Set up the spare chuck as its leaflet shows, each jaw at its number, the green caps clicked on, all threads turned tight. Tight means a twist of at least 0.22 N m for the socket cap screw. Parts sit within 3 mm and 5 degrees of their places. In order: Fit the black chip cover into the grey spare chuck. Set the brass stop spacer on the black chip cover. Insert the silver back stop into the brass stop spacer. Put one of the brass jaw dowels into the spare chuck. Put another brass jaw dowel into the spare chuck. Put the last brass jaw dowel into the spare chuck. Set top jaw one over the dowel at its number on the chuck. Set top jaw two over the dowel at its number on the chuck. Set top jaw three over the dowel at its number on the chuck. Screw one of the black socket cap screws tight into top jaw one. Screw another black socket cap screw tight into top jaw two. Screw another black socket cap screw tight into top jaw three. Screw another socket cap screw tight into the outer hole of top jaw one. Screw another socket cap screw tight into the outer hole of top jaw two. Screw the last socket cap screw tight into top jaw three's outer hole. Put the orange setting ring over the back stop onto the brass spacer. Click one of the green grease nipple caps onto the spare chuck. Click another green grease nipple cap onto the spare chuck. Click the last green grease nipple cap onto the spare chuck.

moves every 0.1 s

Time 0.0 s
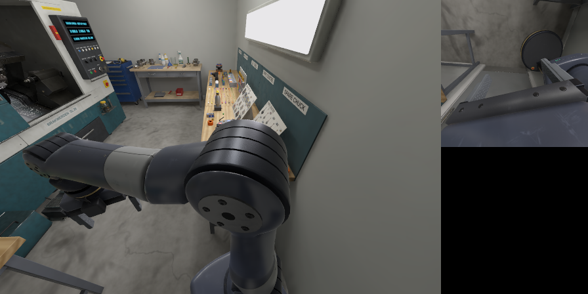C539 R422608301500600500592500539110e503534276 E476539

R501499500
B501501499
B503505495
B505511491
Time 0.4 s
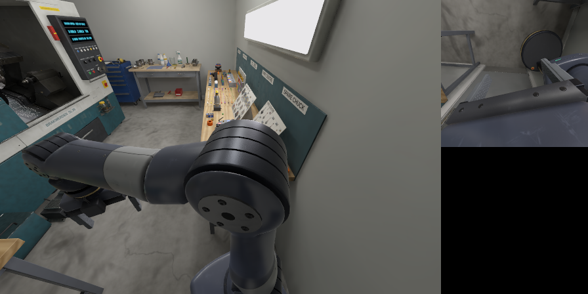C539 R422607301500600500592500539110e502534276 E476539

B508517486
B511522482
B515528477
B517533472
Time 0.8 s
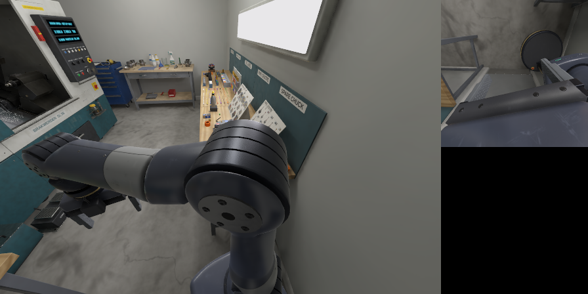C539 R422607301500600500592500539110e504534276 E476539

B520537468
B521540466
R501500501 B524544462
B526548458
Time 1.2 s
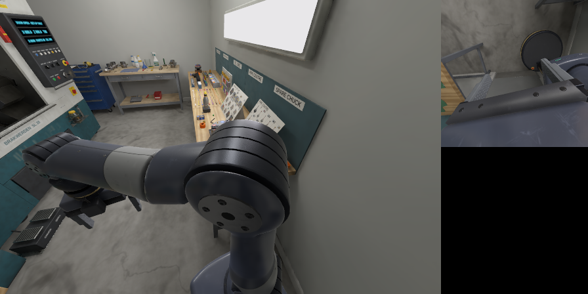C539 R422607301500600500592500539110e505534276 E476539

B529552455
B530556452
B532558450
B533560448
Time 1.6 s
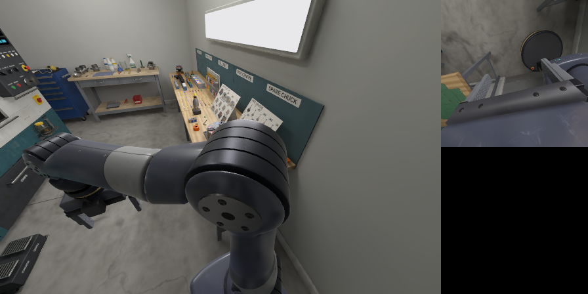C539 R422608301500600500592500539110e506534276 E476539

B535562446
B535564445
B536564445
B535563445
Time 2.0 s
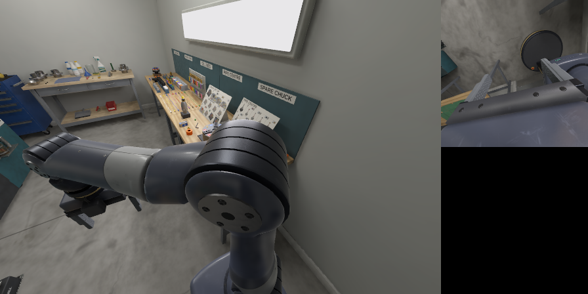C539 R422608301500600500592500539110e506534276 E476539

B536564445
B535564445
B534562447
B534561447
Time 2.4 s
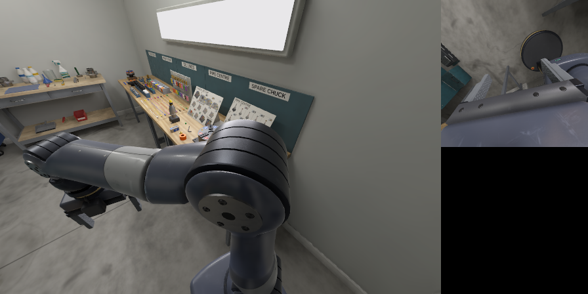C539 R422608301500600500592500539110e506534276 E476539

B533560448
B532557451
B530553454
B528551456
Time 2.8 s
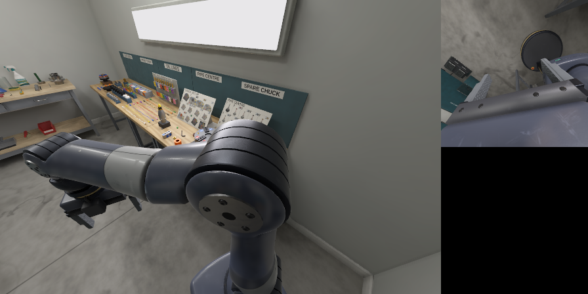C539 R423608301500600500592500539110e506533276 E476539

B525548459
B523543463
B521539466
B519536469
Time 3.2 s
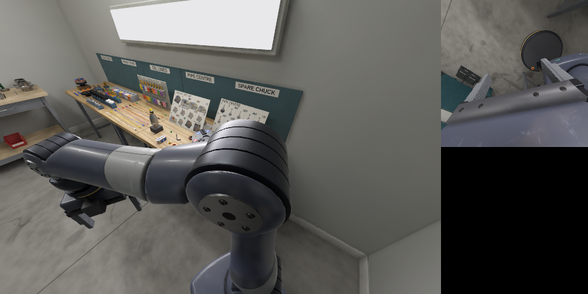C539 R423608301500600500592500539110e505533276 E476539

B516531473
B513526478
B511520483
B508515488
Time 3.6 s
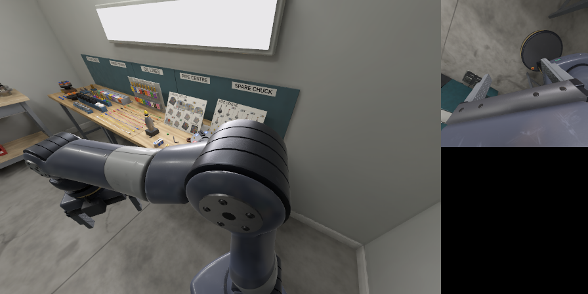C539 R423608301500600500592500539110e504533276 E476539

B505510492
B502504496
B502503496
B506507491
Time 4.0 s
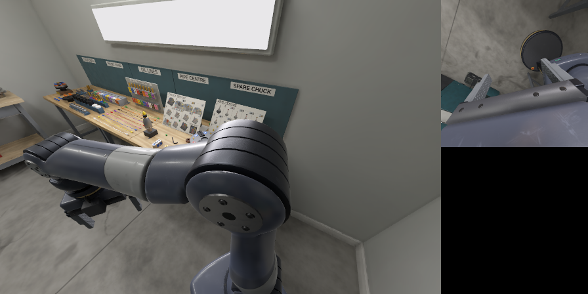C539 R422607301500600500592500539110e502534276 E476539

B511513484
B516519477
B521525470
B525530463
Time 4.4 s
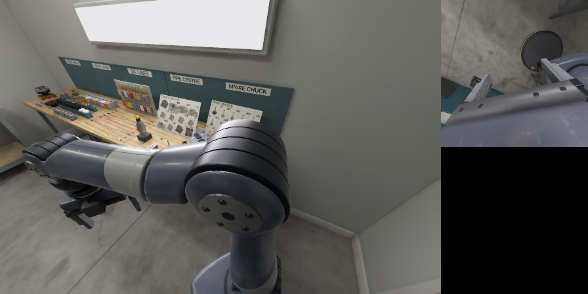C539 R422608301500600500592500539110e504534276 E476539

B529534458
B533538452
B536541448
B540544443
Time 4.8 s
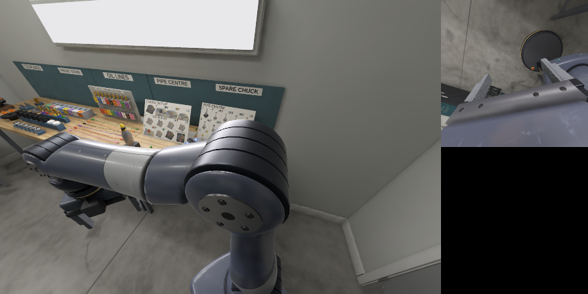C539 R422608301500600500592500539110e505534275 E476539

B543547439
B545550436
B546551434
B547552433
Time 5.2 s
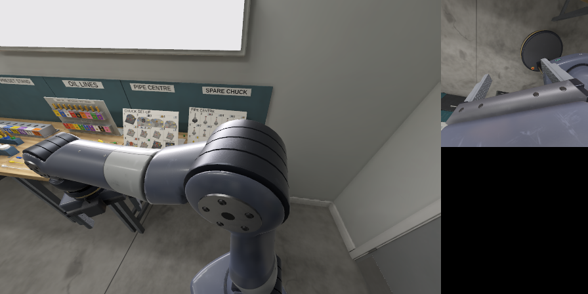C539 R422608301500600500592500539110e506534275 E476539

B549553431
B549553431
B548553432
B546551435
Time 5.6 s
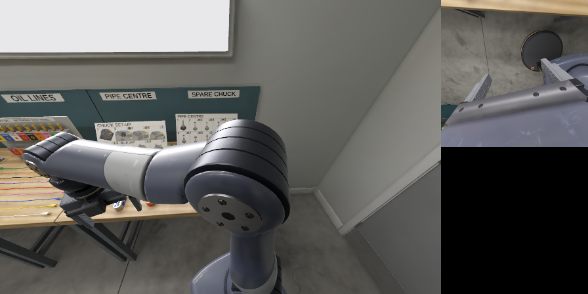C539 R423608301500600500592500539110e506534275 E476539

B544549437
B542547440
B541546441
B538542446
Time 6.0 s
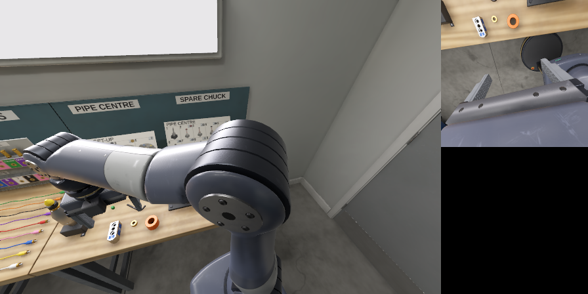C539 R423608301500600500592500539110e503533277 E476539

B534539451
B529534457
B526530462
B521524470
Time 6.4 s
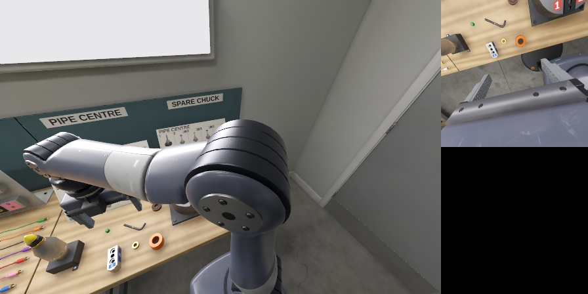C539 R423608301500600500592500539110e505533276 E476539

B516519476
B511514482
B506508490
hold
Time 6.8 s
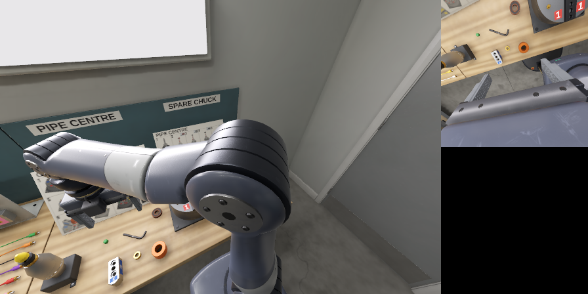C539 R423608301500600500592500539110e503533276 E476539

hold
hold
E512507
E535521
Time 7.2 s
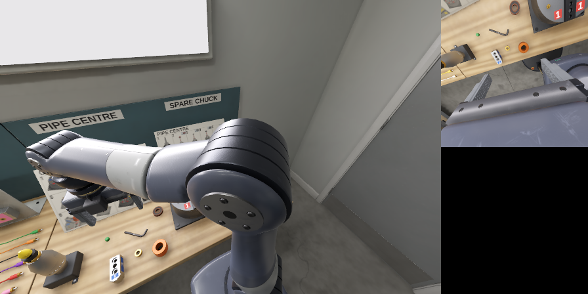C540 R424607303500600500593500537110e504533276 E478540

E560536
E571542
E559536
hold
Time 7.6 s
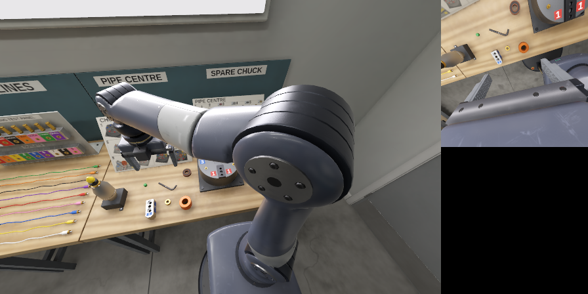C549 R446604321500600500599500512110e516530274 E493549

hold
hold
hold
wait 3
R511499500500500500462
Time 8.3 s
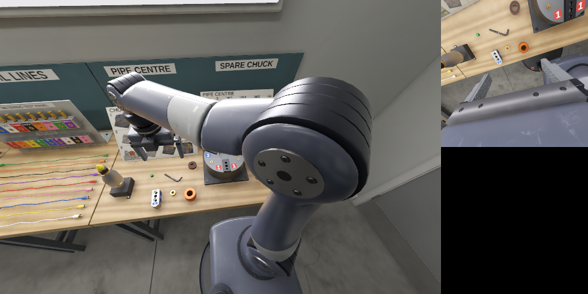C550 R449603322500600500600500508110e517529274 E495550

R524500501
R542505502
R555513503
R562518503
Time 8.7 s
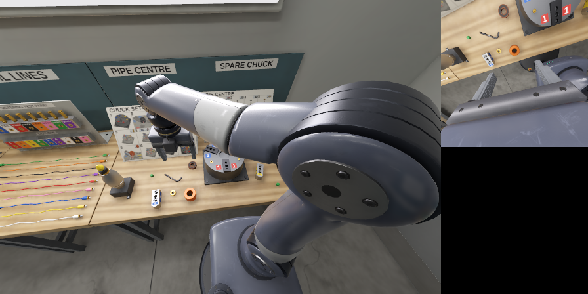C550 R465606323500600500600500508082e527528268 E495550

R564520504500499500500
R564521504
R564523503
R563523503
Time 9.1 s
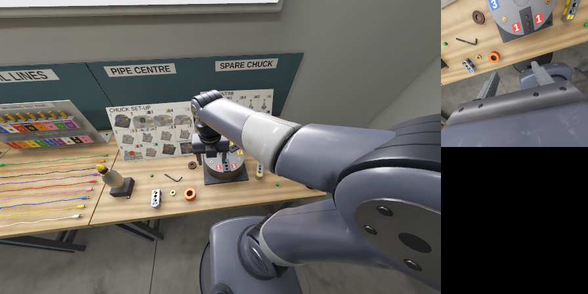C550 R492616325499600500600501509072e536528258 E495550

R564523504
R564523504
R563523504
R563524505500499499500
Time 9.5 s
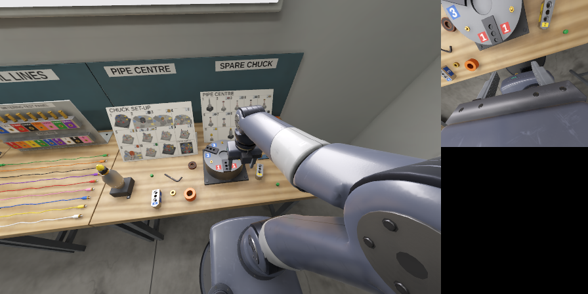C550 R520626327499600500600501509072e535528253 E495550

R563524505
R563524505
R564524505
R564525505
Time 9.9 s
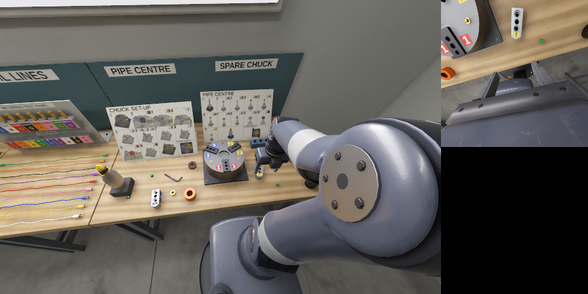C550 R546636328499600500599501510072e532527262 E495550

R564525505
R563526505500499499500
R563526505
R563526505
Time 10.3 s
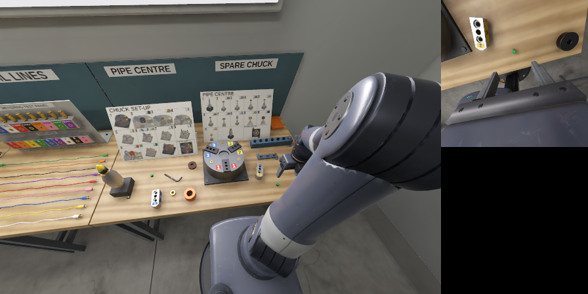C550 R573647330499600500599501511072e542529279 E495550

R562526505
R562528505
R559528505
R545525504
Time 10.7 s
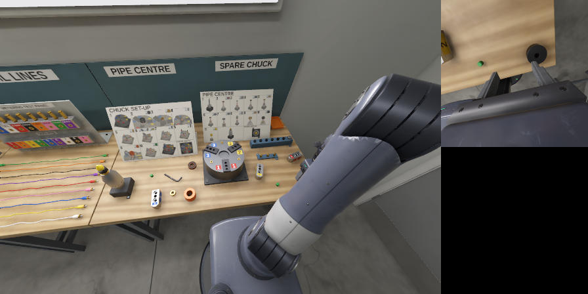C550 R599659332499600500599501511072e560537292 E495550

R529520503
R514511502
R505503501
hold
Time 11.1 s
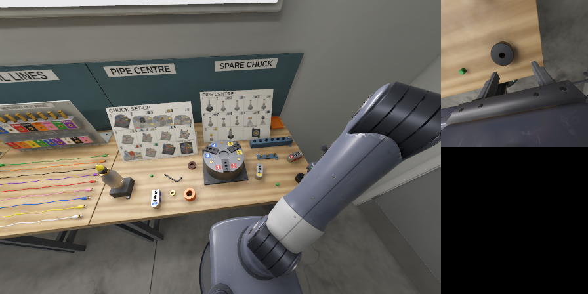C550 R607665332500600500599500511072e567541296 E495550

R500500500
R499500501
R494501507
R489502514
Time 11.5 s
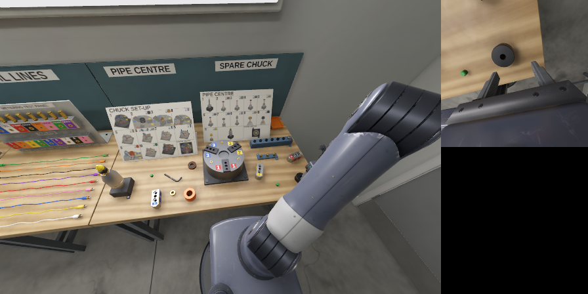C550 R605665335500600500599500511072e567541296 E495550

R486502518
R486501517500499500500
R492500510
R497500503
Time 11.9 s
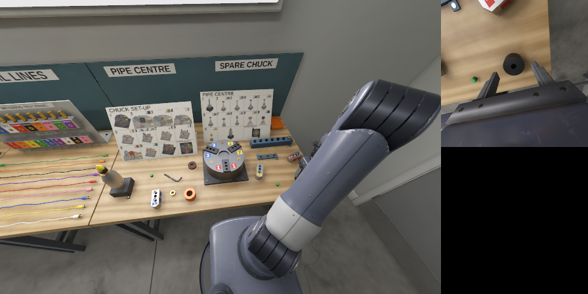C550 R601666340500600500599500512072e565542300 E495550

hold
hold
R499510500
R499519500
R499516499
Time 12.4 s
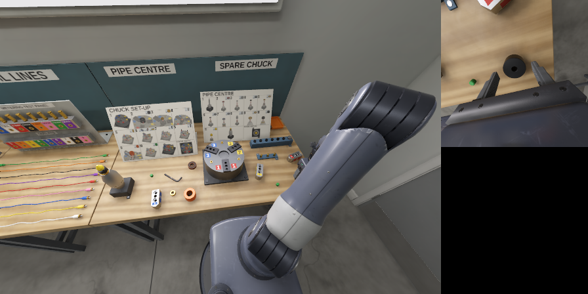C550 R601670341500600500599500512072e567544302 E495550

R500508499
R500504500
R500503500501500500460
R500501499500500500460
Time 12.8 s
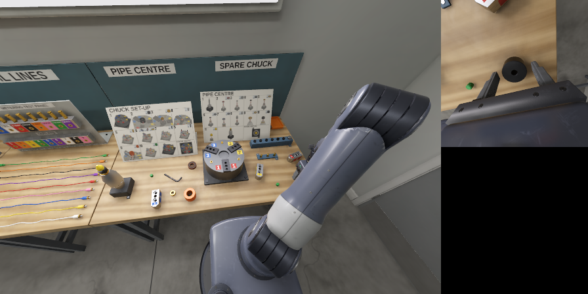C550 R601673340500600500599500512067e568545303 E495550

R500500499500500500460
R499500500500500500460
R499499500500500500460
R499499500500500500490
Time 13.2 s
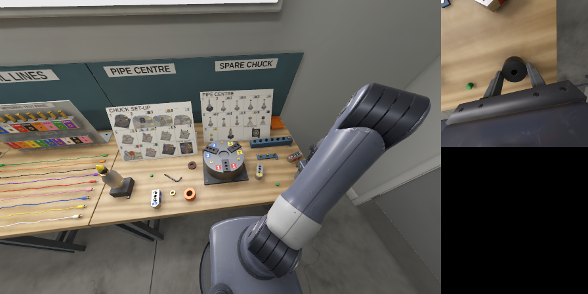C550 R601673340500600500599500512052e568545303 E495550

R499497500500500500490
R495487501500500500490
R488474502
R471466506
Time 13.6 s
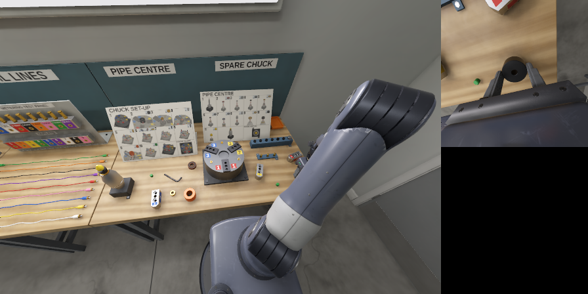C550 R597666341500600500599500512052e564542301 E495550

R454463510
R444468512
R442474512
R440477513
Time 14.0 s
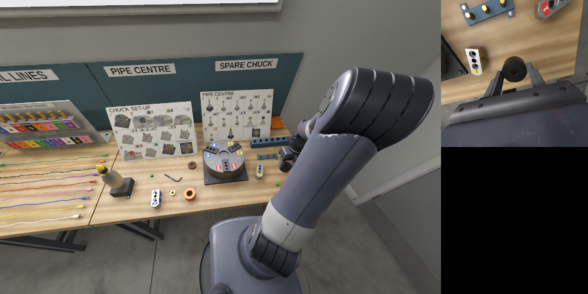C550 R573653347500600500599500512052e548534294 E495550

R437479514
R436482514
R437484514
R437485515
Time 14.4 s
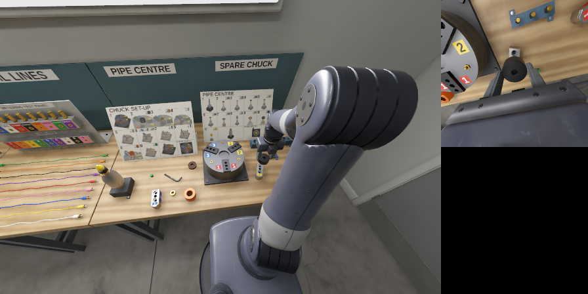C550 R545646353500600500599500512052e537532290 E495550

R436486515
R436488515
R436491515
R437496515
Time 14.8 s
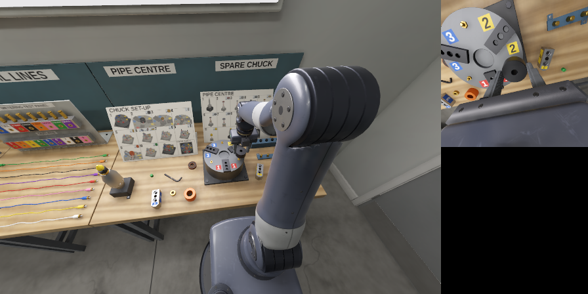C550 R518642359500600500599500512052e529532291 E495550

R440501515
R456509511
R474514506
R489510502
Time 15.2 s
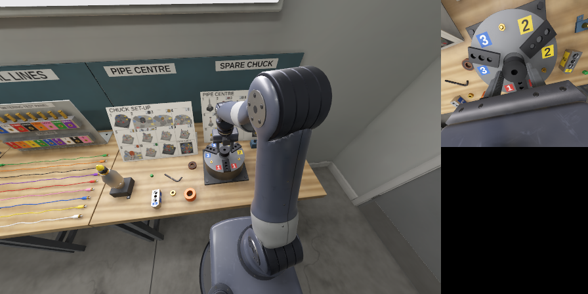C550 R502645363500600500599500512052e522535298 E495550

hold
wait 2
R501499500
hold
R502502500
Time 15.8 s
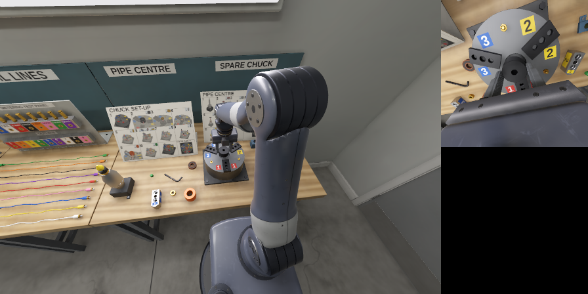C550 R501647364500600500599500512052e521536299 E495550

R503506500500500499500
R503505500
R501503499
R501502499
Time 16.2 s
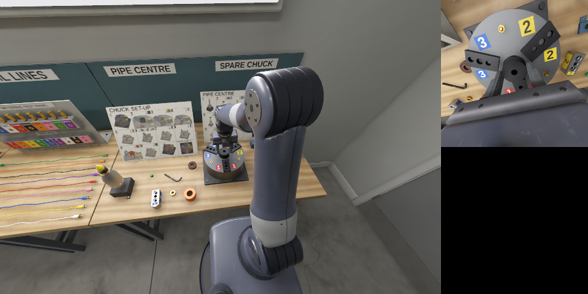C550 R502649364501600500599499512052e521537301 E495550

R501503499
hold
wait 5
R501498499
hold
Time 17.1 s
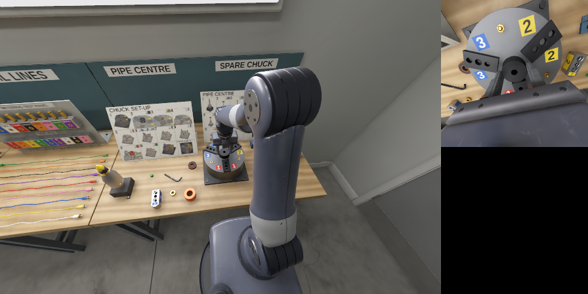C550 R502651364500600500599500512052e521537302 E495550

hold
R501499499
R501500499
R501501499
R501501499
hold
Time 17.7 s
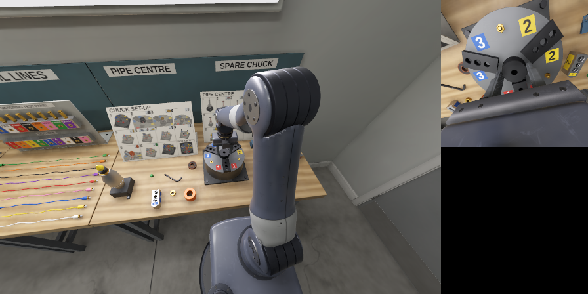C550 R502651364500600500599500512052e520537302 E495550

hold
hold
R501500499500500500510
hold
R501499499
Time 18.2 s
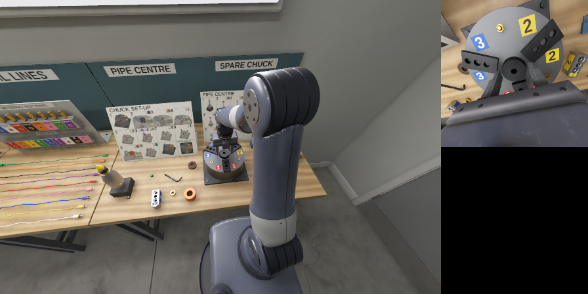C550 R502652364500600500599500512058e520537302 E495550

hold
R500495499
R499488498
R490485493500500500482
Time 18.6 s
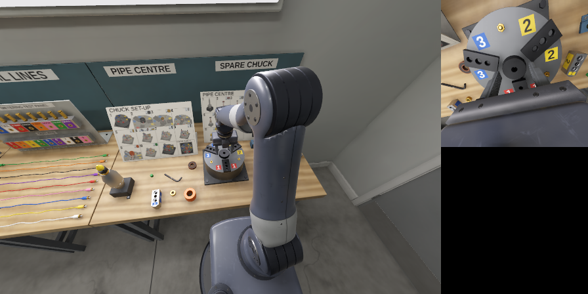C550 R501649363500600500599500512062e521536301 E495550

R477488485
R464493477
R456499471
R451504468
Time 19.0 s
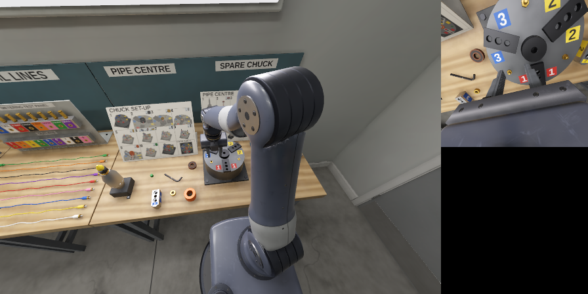C550 R487646354501600500599499512044e516535295 E495550

R451509467
R452513467
R454516468
R453519468
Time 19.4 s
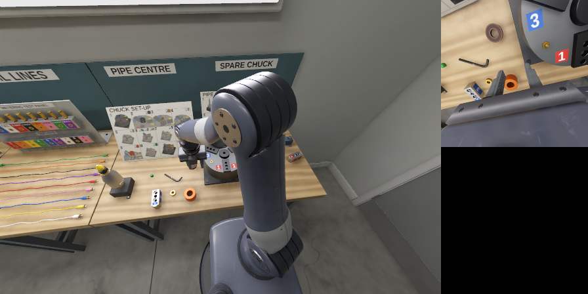C550 R466652340501600500599499512044e507536292 E495550

R453521468
R457524470
R460527471
R467525476
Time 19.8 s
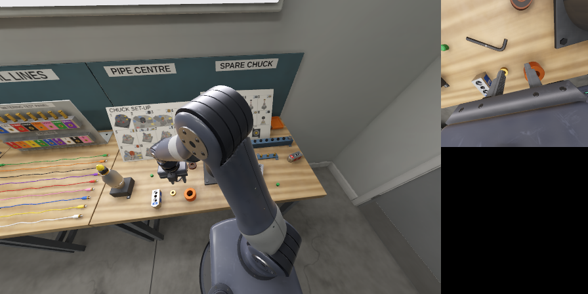C550 R449661329501600500599499512044e493542292 E495550

R478521484
R488515491
hold
R500501499
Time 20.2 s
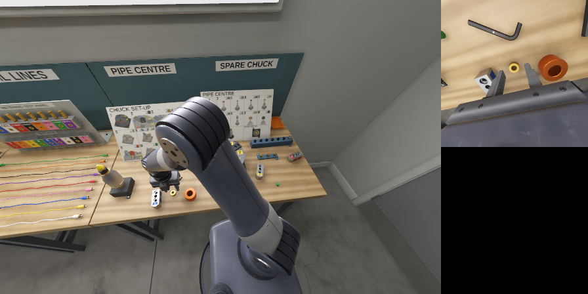C550 R440669322501600500599499512044e486546292 E495550

hold
hold
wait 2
R501499501
hold
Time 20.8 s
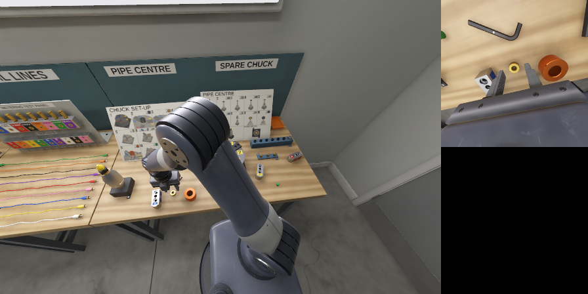C550 R440669323500600500599500512044e486546293 E495550

hold
hold
R500504497
R499508495
R500510496
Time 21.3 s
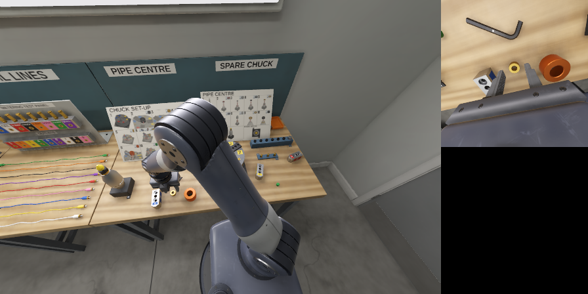C550 R439671322500600500599500512044e485547293 E495550

R501511498
R501510500
R500509500
R501506500
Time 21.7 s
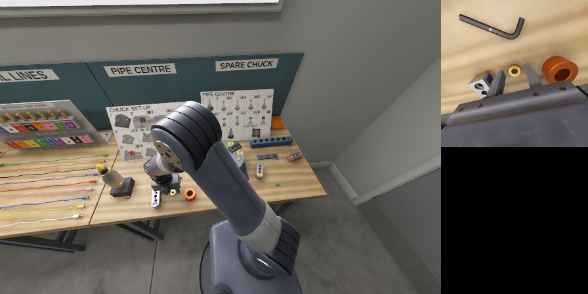C550 R439675321500600500599500512044e483549294 E495550

R501503500500501500460
R501501500500501500460
R501500500500500500460
hold
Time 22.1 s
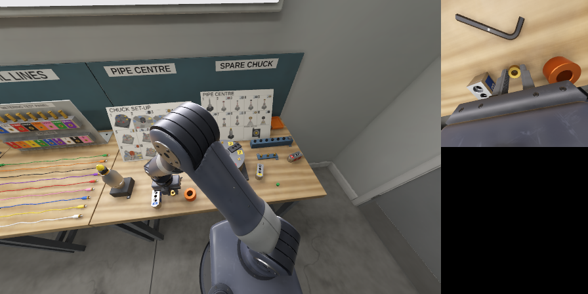C550 R439677321500600500599500511025e482550294 E495550

hold
hold
R501497500
R506489503
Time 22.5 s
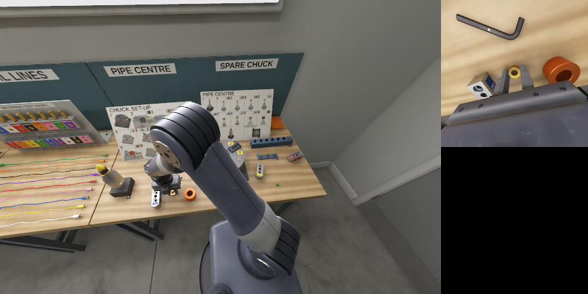C550 R439676321501600500599500511025e482549294 E495550

R513479508
R526469516
R538463523
R546462529
